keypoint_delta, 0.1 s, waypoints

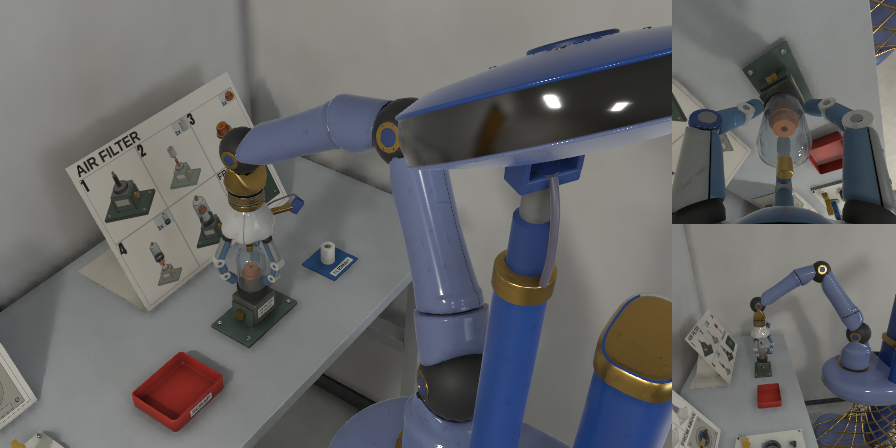R -148 1026 1144, 0 100 -2, -8 -2 -100, 54, tips 0 -35 146, 30 17 146, -30 17 147. Base. Camera 1138, 0 63 78, 100 0 0

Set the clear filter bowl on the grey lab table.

R500500501537499491462500508t500499500i500500500m500500500 B500500500
